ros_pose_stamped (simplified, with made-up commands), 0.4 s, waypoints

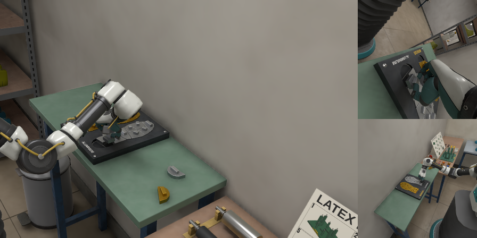R 489 -319 61, 33 10 -94, -14 99 6, 7, tips 18 31 107, 18 61 108, 7 45 62, -10 43 56, -22 42 50. Base. Camera -339 -1183 829, 71 49 -50, 60 -80 7
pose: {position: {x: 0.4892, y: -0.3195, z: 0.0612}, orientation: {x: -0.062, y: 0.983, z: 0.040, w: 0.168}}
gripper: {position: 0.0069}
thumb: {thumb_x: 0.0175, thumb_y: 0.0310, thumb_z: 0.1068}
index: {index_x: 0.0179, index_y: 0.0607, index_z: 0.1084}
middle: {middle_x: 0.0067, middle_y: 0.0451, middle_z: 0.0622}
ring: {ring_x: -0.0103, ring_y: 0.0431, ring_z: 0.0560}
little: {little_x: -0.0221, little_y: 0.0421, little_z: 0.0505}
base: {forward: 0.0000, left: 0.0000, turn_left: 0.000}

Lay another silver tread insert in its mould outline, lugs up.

pose: {position: {x: 0.4893, y: -0.3164, z: 0.0509}, orientation: {x: -0.078, y: 0.982, z: 0.043, w: 0.166}}
gripper: {position: 0.0000}
thumb: {thumb_x: 0.0173, thumb_y: 0.0379, thumb_z: 0.1029}
index: {index_x: 0.0194, index_y: 0.0516, index_z: 0.1038}
middle: {middle_x: 0.0067, middle_y: 0.0443, middle_z: 0.0629}
ring: {ring_x: -0.0106, ring_y: 0.0425, ring_z: 0.0559}
little: {little_x: -0.0214, little_y: 0.0412, little_z: 0.0509}
base: {forward: 0.0000, left: -0.0001, turn_left: 0.000}
